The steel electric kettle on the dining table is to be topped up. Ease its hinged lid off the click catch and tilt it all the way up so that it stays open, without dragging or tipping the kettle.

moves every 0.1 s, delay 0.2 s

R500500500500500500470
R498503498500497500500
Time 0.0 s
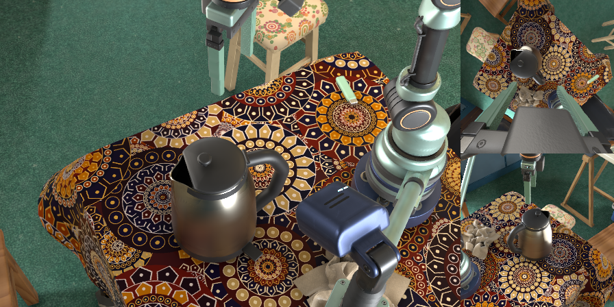C555 R502664406501600500549500587080

R496506496500493500500
R492512493500488500500
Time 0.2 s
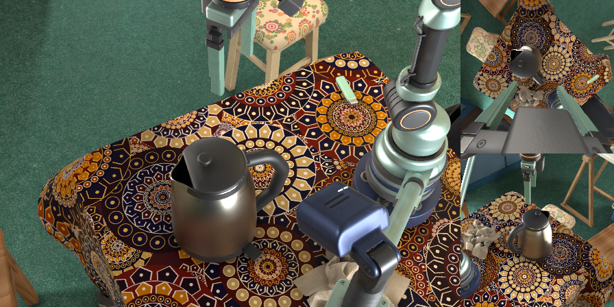C555 R502664405501600500548500588080

R489518490500482500500
R486523487500477500500
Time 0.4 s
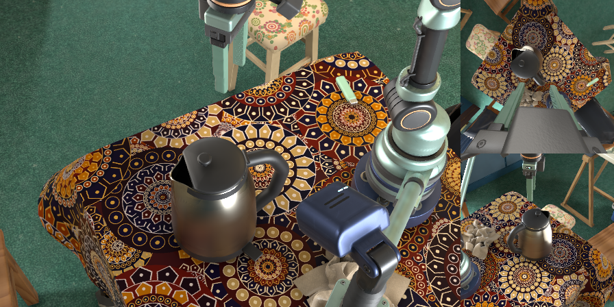C555 R501666404501600500542500591050

R485527486500473500500
R485530486500472501500
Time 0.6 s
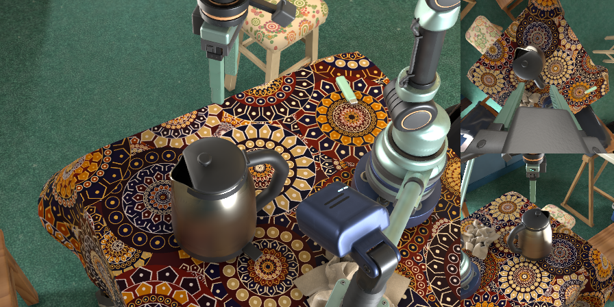C555 R499669403501600500533500594050

R486531486500473501500
R488529489500476501500
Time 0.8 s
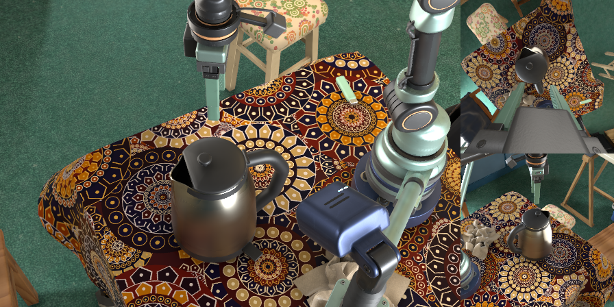C555 R495677399501600500508500600050

R490527491500478501500
R494522494500483500500
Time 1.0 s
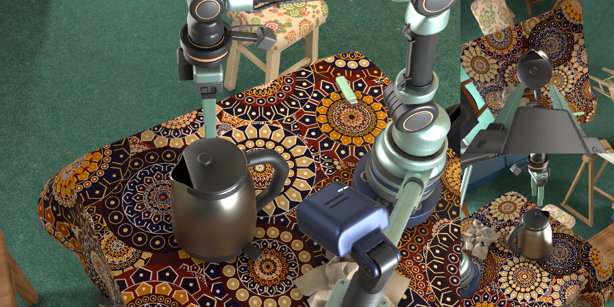C555 R492683396500600500489500599050

R497515497500489500500
R499509499500494500500
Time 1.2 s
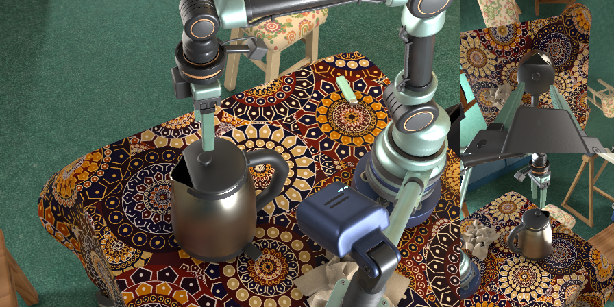C555 R490689394500600500474500596050

R500504500500497500500
hold
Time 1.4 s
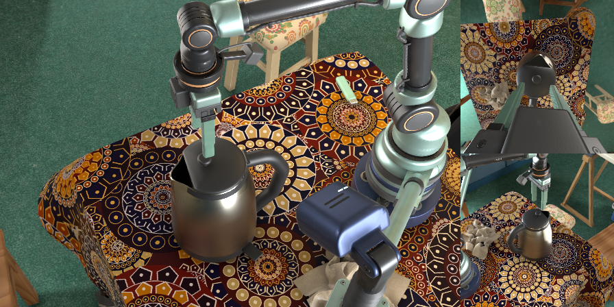C555 R490692393500600500467500594050

hold
R500507500
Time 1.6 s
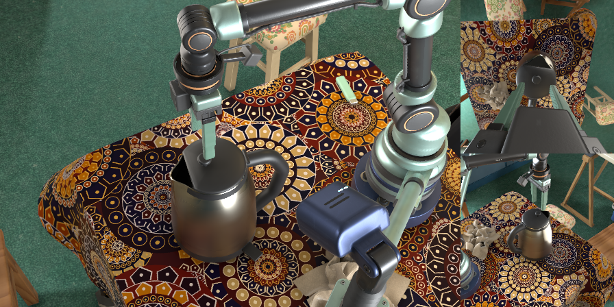C555 R490693393500600500465500594050

R501516499
R501523499
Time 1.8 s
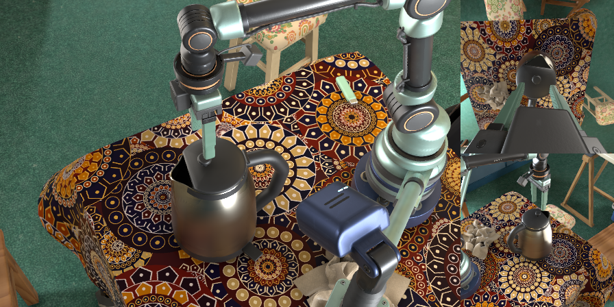C555 R490693393500600500466500594050

R501524500
R501522500
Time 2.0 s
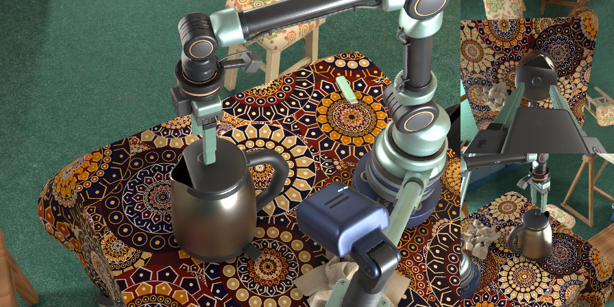C555 R490697393500600500466500594050

R500517500
R500511500
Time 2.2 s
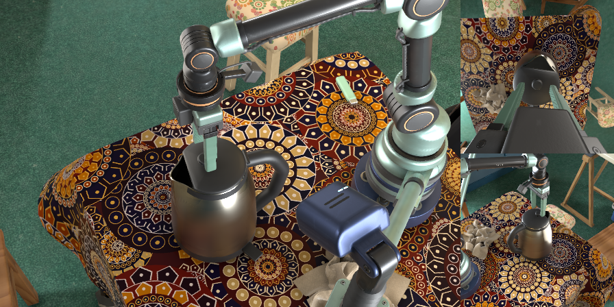C555 R490702393500600500466500594050

R500507500
hold
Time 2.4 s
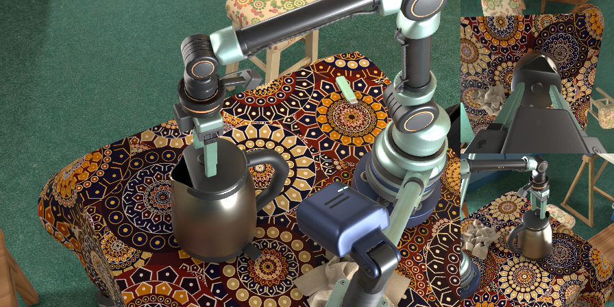C555 R490706393500600500466500594050

hold
R500500500500500500469
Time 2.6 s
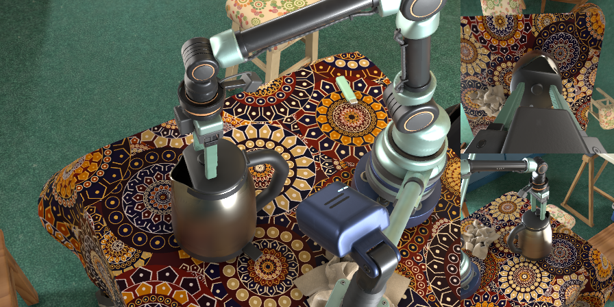C555 R490707393500600500466500594050

hold
hold
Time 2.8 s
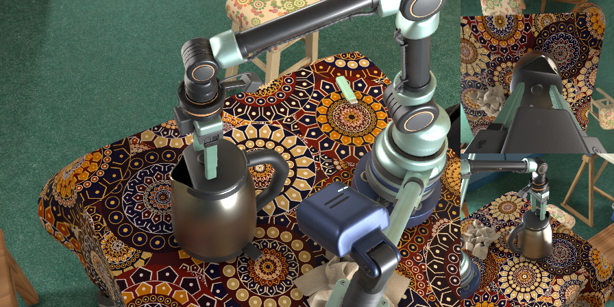C555 R490707393500600500466500594050

hold
hold
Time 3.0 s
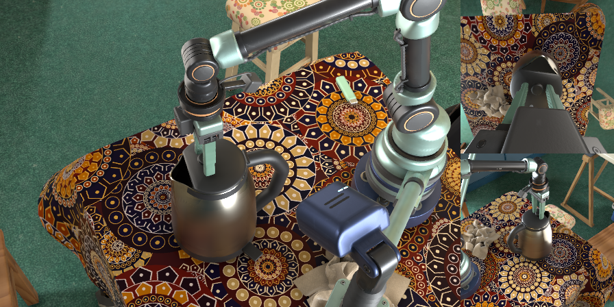C555 R490707393500600500466500594023

hold
R501498500500500501500
R501495500500500502500
R502493500499500504500
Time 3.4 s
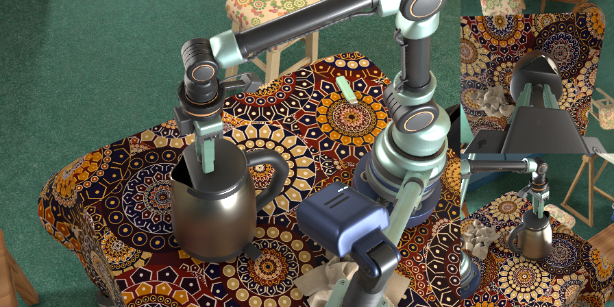C555 R490707393500600500466500594023

R503491501499500505500
R507488502499501507500
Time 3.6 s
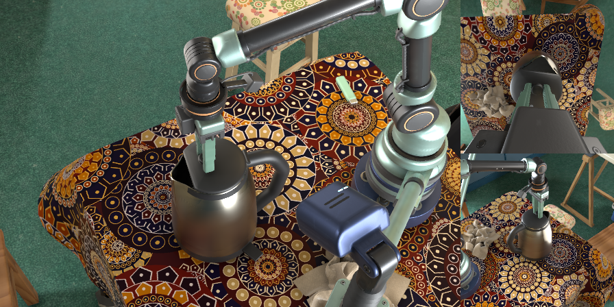C555 R491707393499600500466500594023

R510484503498501508500
R513483504498500510500
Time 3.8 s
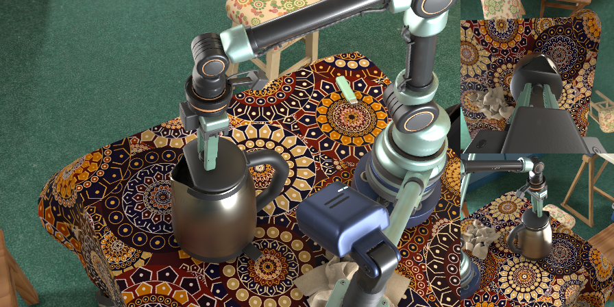C555 R491704393495600499466499594023

R515484505498500511500
R518486506498501511500
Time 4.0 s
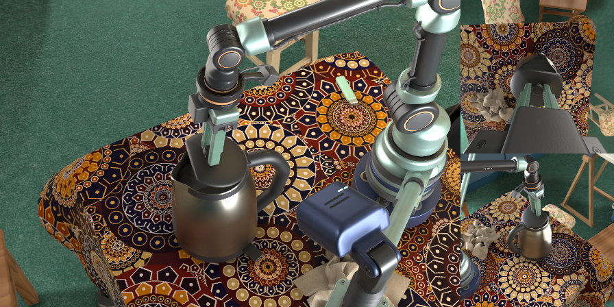C555 R493701394488599498467498594023

R519488506498501511500
R519492506498501510500
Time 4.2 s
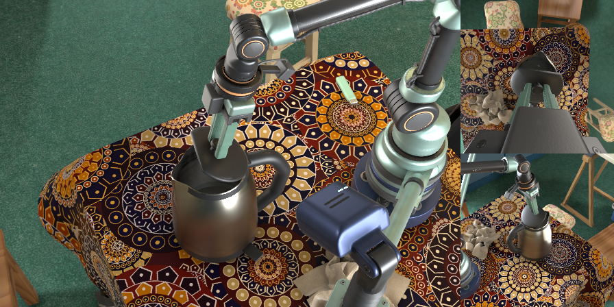C555 R496697395479598496467497594023

R519495506498501509500
R517498506499501508500
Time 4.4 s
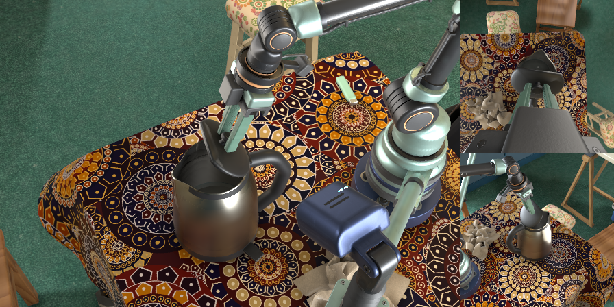C555 R500694396471595494468496595023

R515501505499501507500
R511502504499501505500
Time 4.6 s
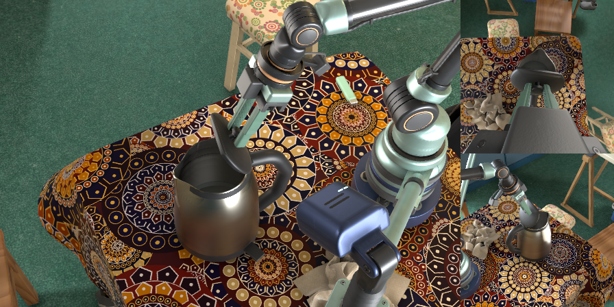C555 R504693397463593493469495595023

R508503504500501503500
R506503503500500501500
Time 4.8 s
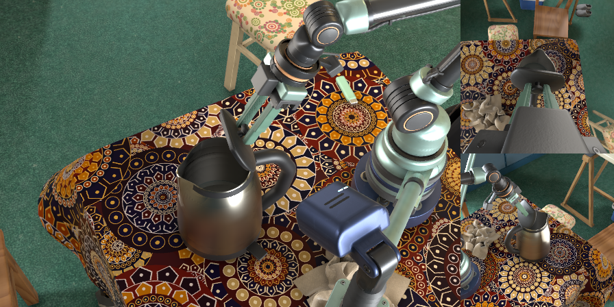C555 R507693398457590492470494595023

hold
R502504501
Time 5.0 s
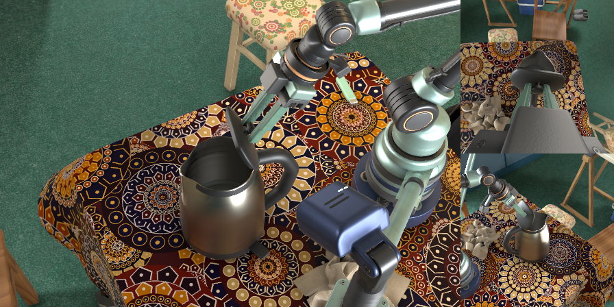C555 R509692399455589491471494595023

hold
hold
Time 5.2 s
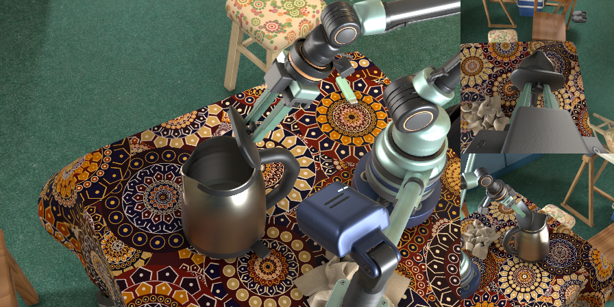C555 R510692399453588491471494596023

R502503501500500503500
R504501501499500507500
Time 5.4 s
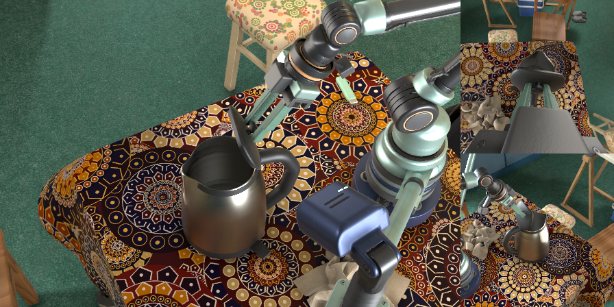C555 R510692399453588491471494596023

R505501501499500509500
R504502501499500508500
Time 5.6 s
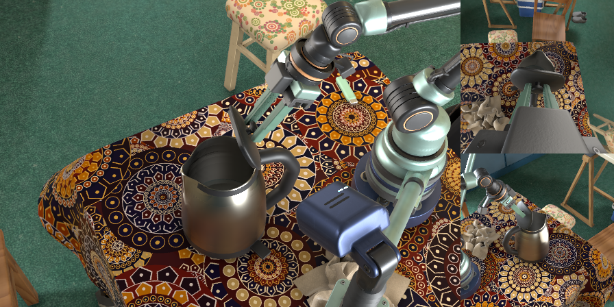C555 R510692399451587491471494596023

R503502501499500505500
R501502501500500501500
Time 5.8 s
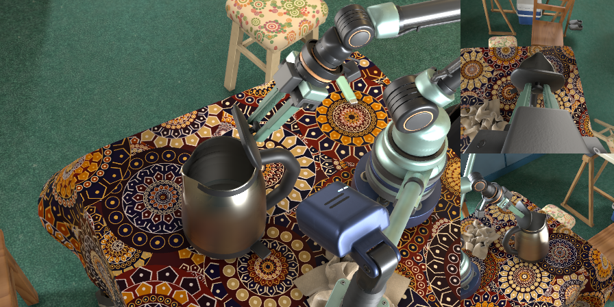C555 R511692399445583490472493596023

hold
hold
